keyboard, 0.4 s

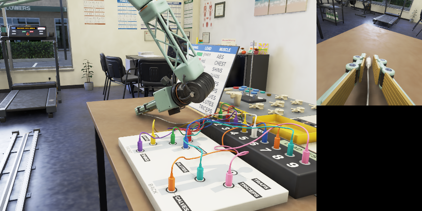R -72 312 1121, -63 42 65, 72 0 69, 21. Base. Camera 1117, 0 25 97, 100 0 0

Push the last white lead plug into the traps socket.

> x19
